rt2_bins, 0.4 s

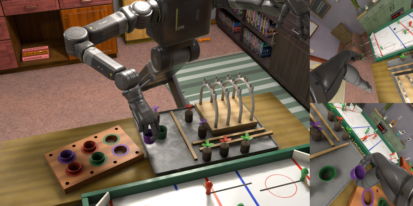R 472 -440 92, 0 0 -100, 99 13 0, 43, tips 15 17 124, 24 75 126, 6 74 125, -10 41 58, -21 40 53. L 599 80 426, 0 0 -100, -100 0 0, 96, tips 15 12 123, 21 -106 124, 4 -106 125, -13 -107 122, -28 -104 102. Base. Camera 1406 -931 979, -71 40 -58, 50 87 -2

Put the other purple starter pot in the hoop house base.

0 109 68 132 128 128 75 180 128 128 128 128 128 128 128 128 128 128 128 128 128 128 128 128 128 128 128 128 128 0 128 128 128 128 128 128 128 128 128 128 128 128 128 128 128 128 128 128
